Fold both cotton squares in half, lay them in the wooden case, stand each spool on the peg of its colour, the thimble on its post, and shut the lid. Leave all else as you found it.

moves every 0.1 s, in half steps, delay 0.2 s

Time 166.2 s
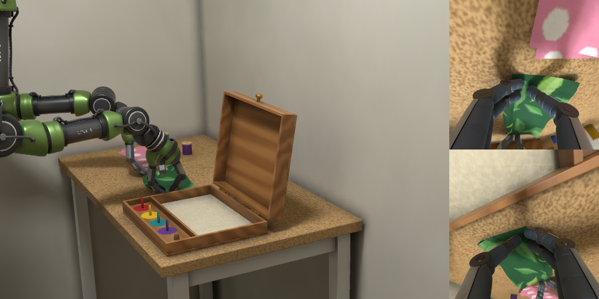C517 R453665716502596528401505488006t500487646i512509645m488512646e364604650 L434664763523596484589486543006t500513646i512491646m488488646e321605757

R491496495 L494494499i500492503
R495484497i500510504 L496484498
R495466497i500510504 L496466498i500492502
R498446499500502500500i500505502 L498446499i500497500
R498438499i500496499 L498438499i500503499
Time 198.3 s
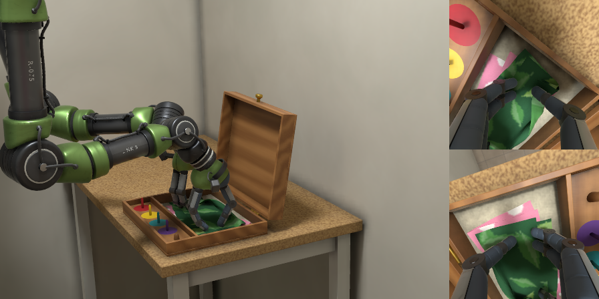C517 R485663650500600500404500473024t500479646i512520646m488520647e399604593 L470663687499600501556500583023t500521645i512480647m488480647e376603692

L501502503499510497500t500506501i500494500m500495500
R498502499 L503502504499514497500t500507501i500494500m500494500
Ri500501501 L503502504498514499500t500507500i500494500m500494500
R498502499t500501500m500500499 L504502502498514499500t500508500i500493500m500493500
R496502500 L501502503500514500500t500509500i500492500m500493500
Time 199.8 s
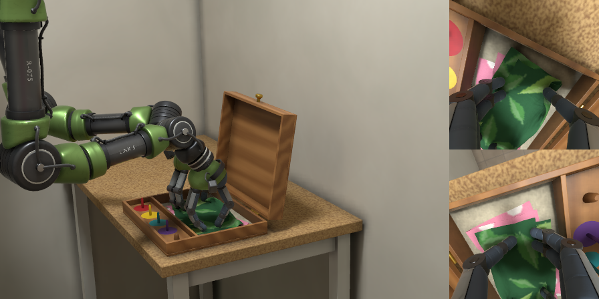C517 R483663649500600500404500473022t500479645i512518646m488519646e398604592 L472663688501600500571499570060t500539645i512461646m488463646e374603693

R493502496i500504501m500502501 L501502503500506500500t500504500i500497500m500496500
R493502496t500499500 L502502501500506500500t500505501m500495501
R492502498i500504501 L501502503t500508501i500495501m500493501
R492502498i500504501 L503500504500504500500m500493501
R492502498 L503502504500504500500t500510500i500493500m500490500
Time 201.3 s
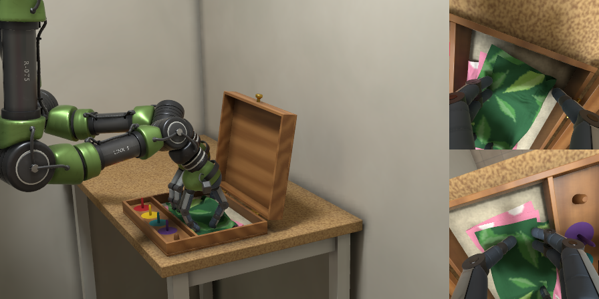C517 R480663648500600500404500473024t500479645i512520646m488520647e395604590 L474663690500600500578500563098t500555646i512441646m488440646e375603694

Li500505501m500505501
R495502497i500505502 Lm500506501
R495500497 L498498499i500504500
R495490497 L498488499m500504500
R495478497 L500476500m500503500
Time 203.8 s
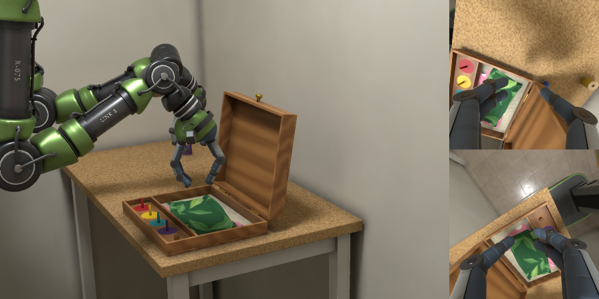C517 R479627626500600501400500504030t500476645i512523646m488523647e390603590 L472631716500600499572500569048t500533645i512468646m488468646e377602698

R495496380498548499500 L486498635501484498500t500501500i500499500
R495500380497548501500 L486498635503484499500
R494500382497548501500 L486498635503484499500m500499500
R497500385497546501500 L486498635502486501500
R495500393498544499500 L486498635500486500500
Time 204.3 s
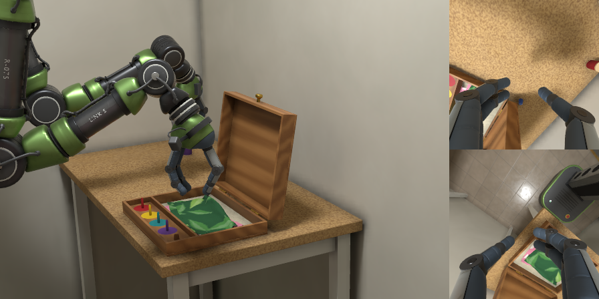C517 R479625601500600501407500538030t500476645i512523646m488523647e384602594 L469630744501600499564500577046t500532645i512469646m488469647e380602704

R496502412498536499500 L486498635500484500500
R498502436498526499500 L486498635502484501500
R498500461498516499500 L486498635503484499500
L486498635503484499500
L486498635503484499500
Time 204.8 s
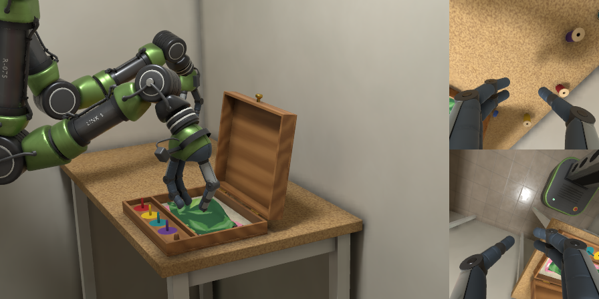C517 R478625583500600501421500561030t500476645i512523646m488523647e385603600 L467630772500600499555501584046t500532645i512469646m488469647e385599714

L487498633502484501500
L487498629500486500500
L487498620500486500500
L488498595501490498500
L491498570503492499500
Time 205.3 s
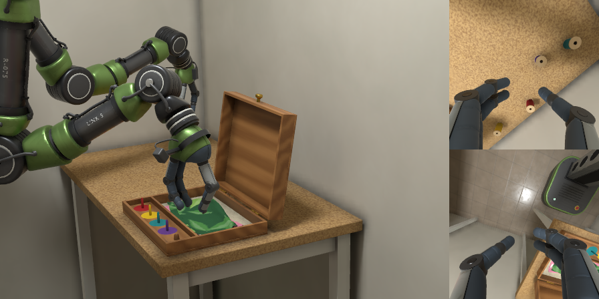C517 R478625581500600500422500563030t500476645i512523646m488523647e385603600 L464630800500600499545501589046t500532645i512469646m488469647e392592727

L494496537
hold
hold
L498498499
hold
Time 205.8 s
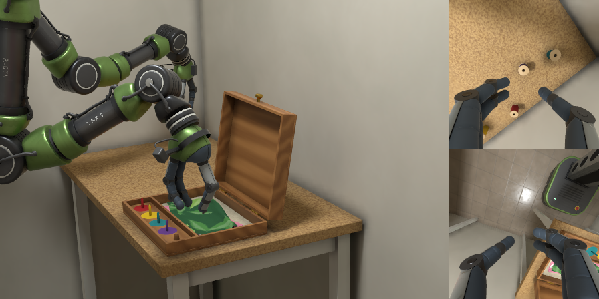C517 R478625581500600500422500563030t500476645i512523646m488523647e385603600 L463630812500600500541500591046t500532645i512469646m488469647e395587735

hold
hold
L499498497
R499500497
hold
L499498497
R499500497
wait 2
R498504499 L498502499
R498518499e503518499 L498516499e502516501
R498536499e503536499 L498536499e502534501
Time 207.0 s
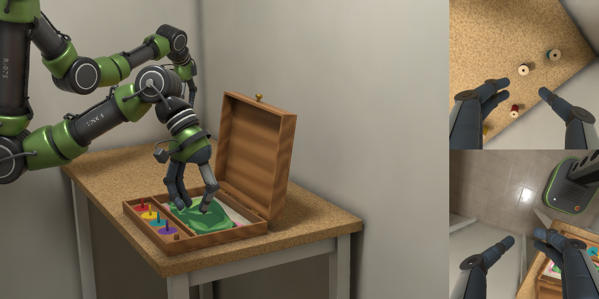C517 R478625581500600500422500563030t500476645i512523646m488523647e385603600 L463630812500600500541500591046t500532645i512469646m488469647e395588735

R498554499e503552499 L499552497e502550501
R498560499e503556499 L499560497e502554501
R498558499e503556499 L499556497e502554501
R499546497e507556499 L498546499e502552501
R499528497e507540499 L498526499e504536502
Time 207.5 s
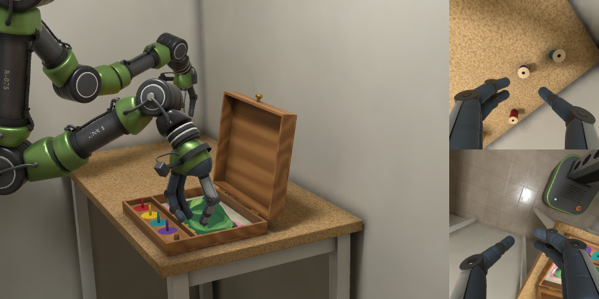C517 R478633581500600500422500563030t500476645i512523646m488523647e385609600 L463638812500600500541500591046t500532645i512469646m488469647e395594735

hold
hold
hold
L496506498500496500500
L496516498500490500500
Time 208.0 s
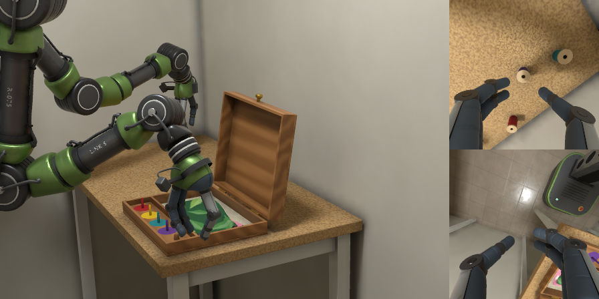C517 R478639581500600500422500563030t500476645i512523646m488523647e385617600 L463644812500600500541500591046t500532645i512469646m488469647e395602735

L496532498500482500500
L496546498500476500500
L496558498500476500500
L496564500500478500500t500497500i500504500m500505499
L496558498t500496500i500505500
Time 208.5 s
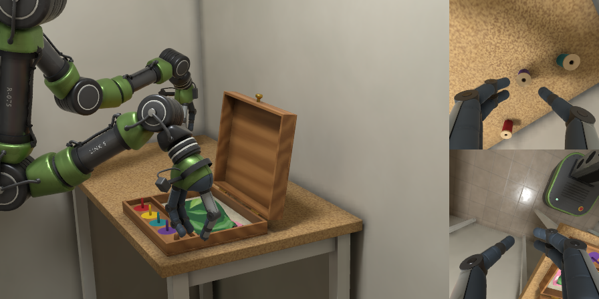C517 R478639581500600500422500563030t500476645i512523646m488523647e385617600 L462650812500600500531500595046t500532645i512469646m488469647e395602735

L498546499t500496500m500505500
L498526499t500498500i500501500m500501500
Lt500492498i500506499m500506499
L498502499t500498500i500502500m500502500
Lt500493499i500506499m500505499
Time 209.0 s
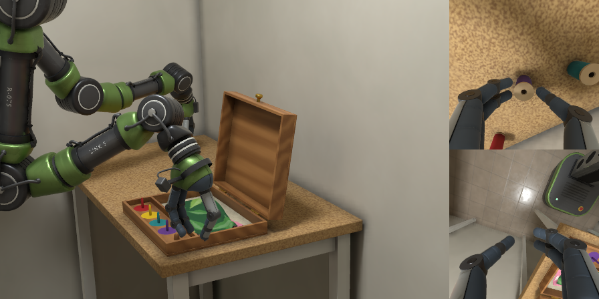C517 R478639581500600500422500563030t500476645i512523646m488523647e385617600 L462660812500600500524500597038t500528645i512473646m488474646e396601735

Lt500502502i500499501m500498501
Lt500503501
Lt500501501i500499501m500499501
Lt500495500i500505500m500505500
L498500499t500495500m500505500
Lt500495500i500505500m500505500
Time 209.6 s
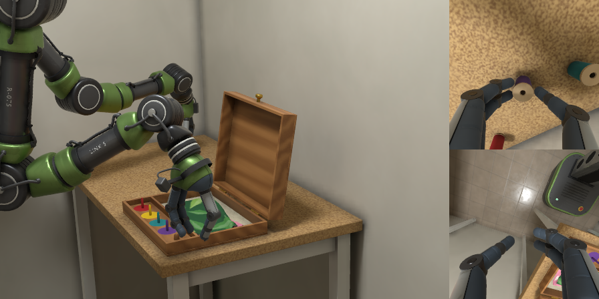C517 R478639581500600500422500563030t500476645i512523646m488523647e385617600 L462660812500600500524500597033t500526645i512476647m488475647e395601735

Lt500500499i500501500m500505500
Lt500499500m500501500
Lt500495499i500504499m500503499
L498488499t500490497i500507498m500505498
L499470497t500491497
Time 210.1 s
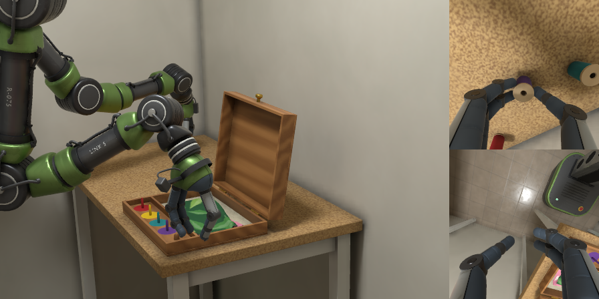C517 R478639581500600500422500563030t500476645i512523646m488523647e385617600 L462660812500600500524500597026t500523645i512479647m488480647e395601735

L498442490i500507498m500506498
L498418478500502500500i500508498
L497416449500506500500
L495430414500510500500
L496454383500514500500t500492498m500507498
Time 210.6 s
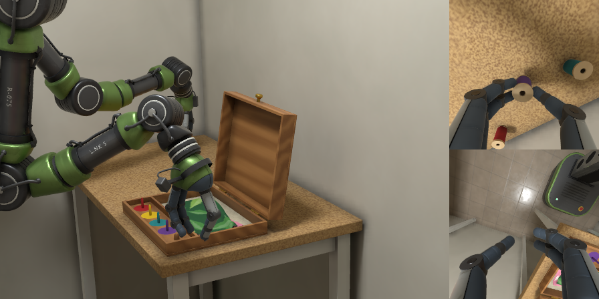C517 R478639581500600500422500563030t500476645i512523646m488523647e385617600 L462653811500600500524500597023t500520645i512479647m488480647e395602734

L495472367499514502500t500491497i500509497m500508498
L496484360499516502500t500489497i500510497
L496492360497516501500
L496498360498516499500m500508497
L494500361498516499500
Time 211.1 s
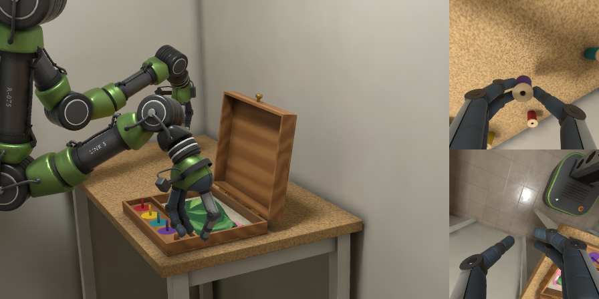C517 R478639581500600500422500563030t500476645i512523646m488523647e385617600 L462643789500600501532499595023t500520645i512480647m488481647e389609722

L494500361500516500500
L495500359499518502500
L495500359499518502500
L496500360497518501500
L496500362498516499500
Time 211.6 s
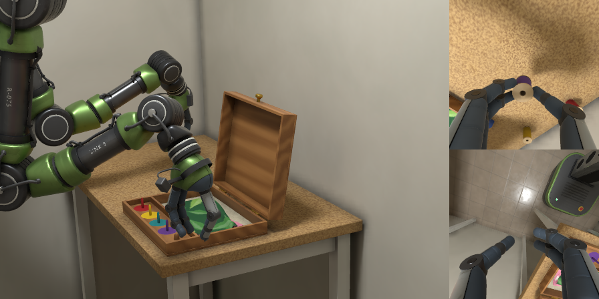C517 R478639581500600500422500563030t500476645i512523646m488523647e385617600 L461643759500600501544499590023t500520645i512480647m488481646e380615708

L496498362498516499500
L494498361500516500500
L495500359499516502500
L494500361499516502500
L496500362498516499500
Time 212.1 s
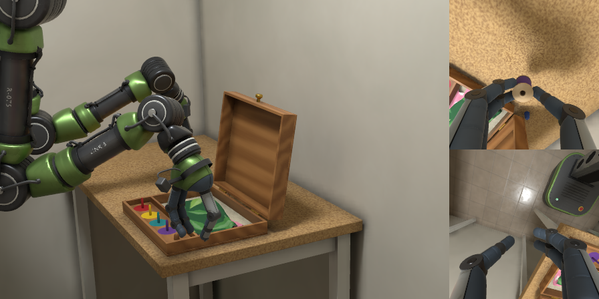C517 R478639581500600500422500563030t500476645i512523646m488523647e385617600 L461643730500600501554499584023t500520645i512480647m488481646e372617700

L496498362498516499500
L496498362498516499500
L494498361497518501500
L494500361497518501500
L495500359497518501500
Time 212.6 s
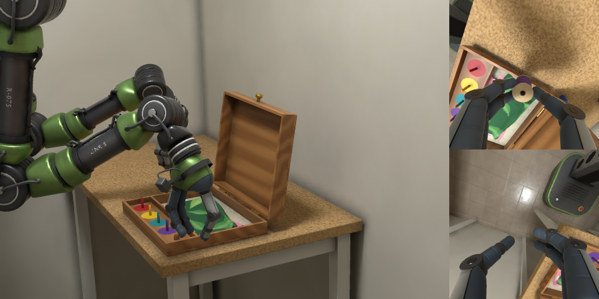C517 R478639581500600500422500563030t500476645i512523646m488523647e385617600 L461643701500600501564499577023t500520645i512480647m488481646e369618696

L496500360498516499500
L496498362500516500500
L494498361500516500500
L495498364500516500500
L494498370498516499500
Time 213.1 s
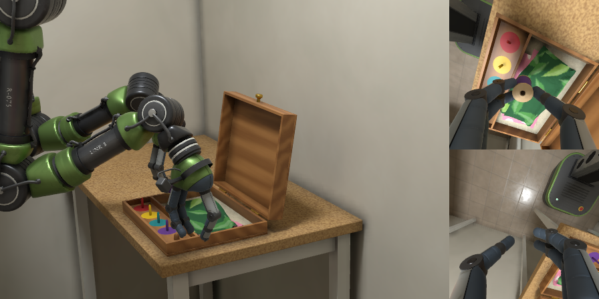C517 R479639581500600500422500563030t500476645i512523646m488523647e385617600 L460643672500600501573500569023t500520645i512480647m488481646e373617690

L495500389497514501500
L495498414497510501500
L495498445
hold
L497498492
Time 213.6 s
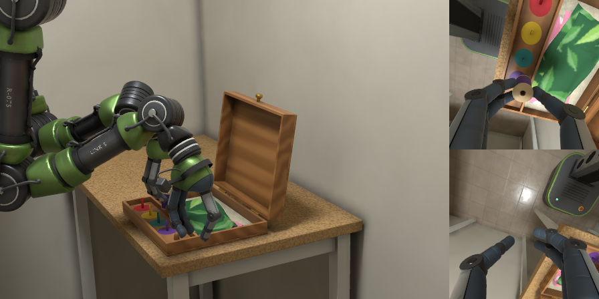C517 R479639581500600500422500563030t500476645i512523646m488523647e385617600 L460643646500600501580500561023t500520645i512480647m488481646e379615681

hold
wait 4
L496498503
hold
hold
L496500503
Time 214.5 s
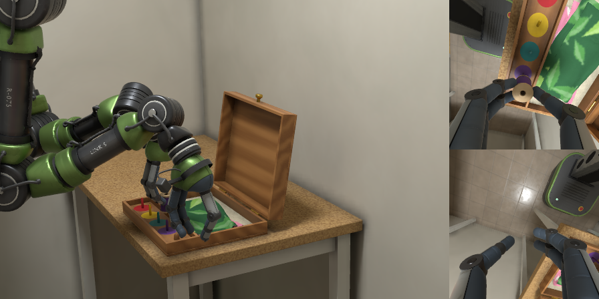C517 R479639581500600500422500563030t500476645i512523646m488523647e385617600 L460643643500600500580500560023t500520645i512480647m488481646e380614680

hold
hold
L497500501
L497510501
L495522502
L495532502
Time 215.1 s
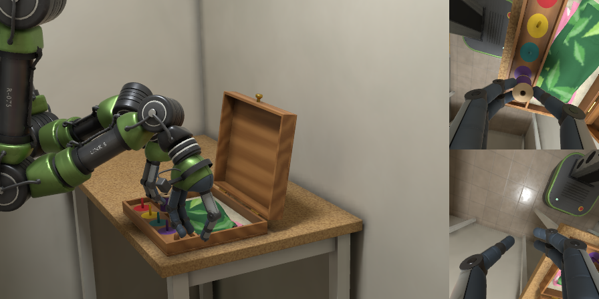C517 R479639581500600500422500563030t500476645i512523646m488523647e385617600 L460643643500600500580500560023t500520645i512480647m488481646e379614680

L495534502
L496534500
L497536501
L497536501
L497534501t500492497i500508497m500506498
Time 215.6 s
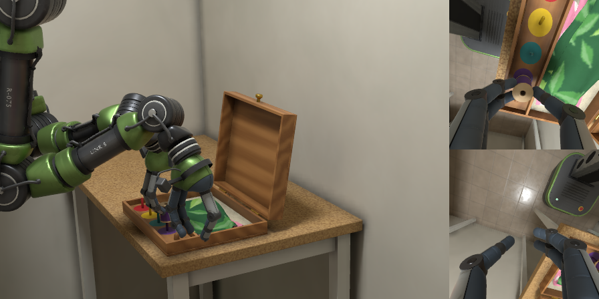C517 R479639581500600500422500563030t500476645i512523646m488523647e385617600 L459649643500600500580500560023t500520645i512480647m488481646e378615681

L497522501t500497499i500503499m500502499
Lt500501500i500499500m500499500
L497502501t500502500i500498500m500498500
Lt500503500i500497500m500497500
Lt500504500i500496500m500496500
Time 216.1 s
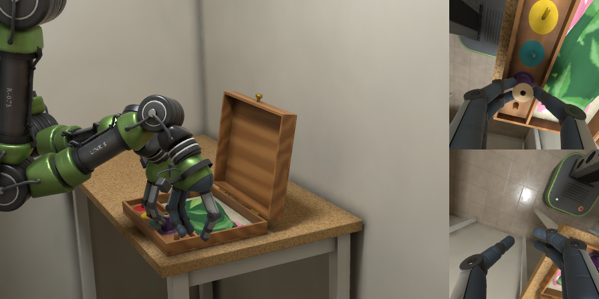C517 R479639581500600500422500563030t500476645i512523646m488523647e385617600 L459655643500600500580500560025t500521645i512479647m488479646e377615682

Lt500505500i500496500m500495500
hold
Lm500498500
hold
hold
hold
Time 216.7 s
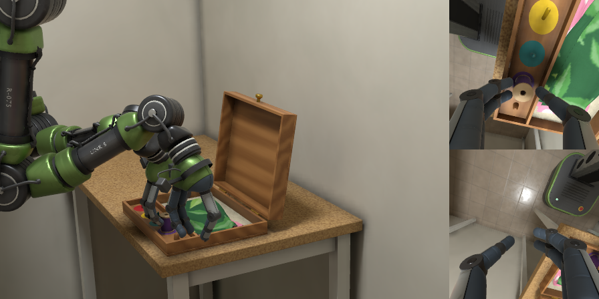C517 R479639581500600500422500563030t500476645i512523646m488523647e385617600 L459655643500600500580500560037t500528645i512474647m488474647e377615682

L497480501
L497462505t500504500i500496500m500496500
L498440526t500505500i500495500m500495500
L499434554500498500500t500504500
L499450592500494500500
L498472621500490500500
L497492639500488500500
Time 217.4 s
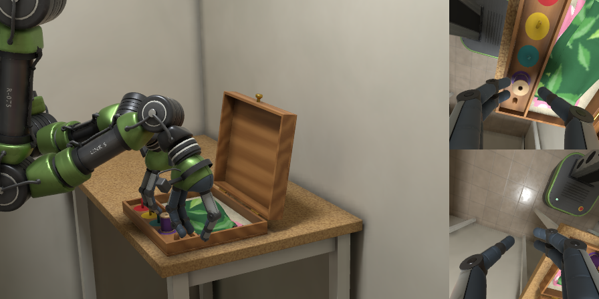C517 R479639581500600500422500563030t500476645i512523646m488523647e385617600 L459647646500600500580500560045t500532645i512470647m488470647e377615683

L498496646501488498500
L500498647503490499500
L500498647503490499500
L498500646502490501500
L499500644500488500500
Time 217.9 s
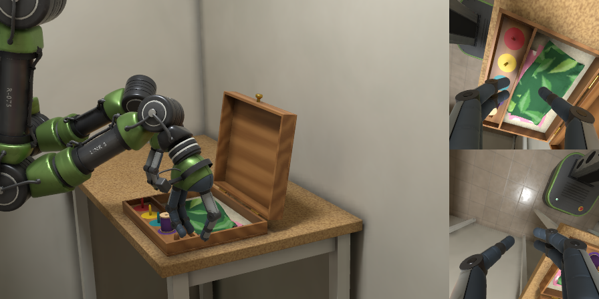C517 R479639581500600500422500563030t500476645i512523646m488523647e385617600 L460644674500600499575500566046t500532645i512469647m488469647e371618691

L498500646501488498500
L500498647501488498500
L501498645503488499500
L499498644503490499500
L499498644503490499500
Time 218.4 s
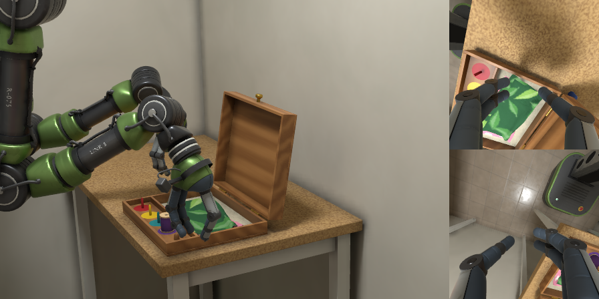C517 R479639581500600500422500563030t500476645i512523646m488523647e385617600 L460644704500600499570501572046t500532645i512469647m488469647e367618696

L498498646503490499500
L500498647501488498500
L498500646500488500500
L501498645501488498500
L499498644502488501500
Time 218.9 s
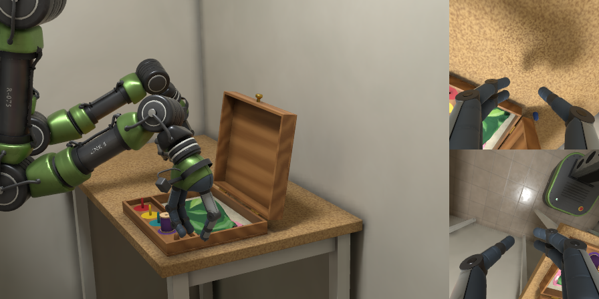C517 R478639581500600500422500563030t500476645i512523646m488523647e385617600 L460644735500600500564500577046t500532645i512469647m488469647e370618701

L501498645503488499500
L499498644503488499500
L499498644503490499500
L499498644502490501500
L500496647502490501500
